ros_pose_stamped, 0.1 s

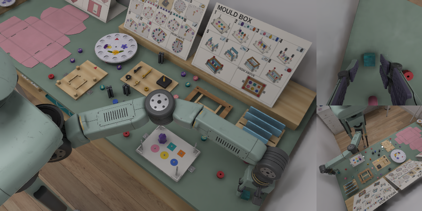R 543 -583 49, 0 0 -100, -32 95 0, 46. Base. Camera 113 -516 987, 46 36 -81, 61 -79 0
pose: {position: {x: 0.5434, y: -0.5828, z: 0.0493}, orientation: {x: -0.161, y: 0.987, z: 0.002, w: 0.000}}
gripper: {position: 0.0457}
base: {forward: 0.0000, left: 0.0000, turn_left: 0.000}

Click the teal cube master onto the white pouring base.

pose: {position: {x: 0.5426, y: -0.5821, z: 0.0295}, orientation: {x: -0.162, y: 0.987, z: 0.001, w: 0.000}}
